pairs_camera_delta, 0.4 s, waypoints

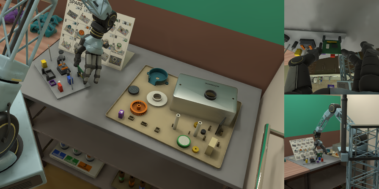R -293 -128 1320, -46 79 40, 60 61 -52, 59, tips 0 -42 176, 30 97 176, 0 40 178, -30 95 176. Base. Camera 1823, 9 -69 -72

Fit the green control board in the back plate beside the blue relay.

position x=-1 y=+7 z=+7 grip=-15 thumb thumb_x=+0 thumb_y=+8 thumb_z=-1 index index_x=+0 index_y=+0 index_z=+0 middle middle_x=+0 middle_y=-12 middle_z=-2 ring ring_x=+0 ring_y=+0 ring_z=+0 | base forward=+0 left=+0 turn_left=+0.0
